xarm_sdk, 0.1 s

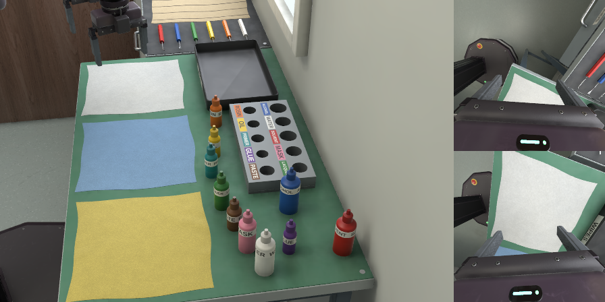R 380 -3 907, 0 0 -100, 100 0 0, 110. L 381 198 906, 0 0 -100, 100 0 0, 110. Base. Camera -25 -1250 1610, 39 68 -62, 87 -50 -1
right.set_servo_cartesian([380.3, -3.1, 906.6, -180.0, 0.1, 90.1])
right.set_gripper_position(850)
left.set_servo_cartesian([380.9, 197.9, 906.5, -179.9, 0.1, 89.8])
left.set_gripper_position(850)
base.move(0.0, 0.0, 0.0)

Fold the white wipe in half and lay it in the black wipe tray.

left.set_servo_cartesian([380.9, 197.9, 906.4, -179.9, 0.0, 89.8])
base.move(0.0, 2.3, -0.9)
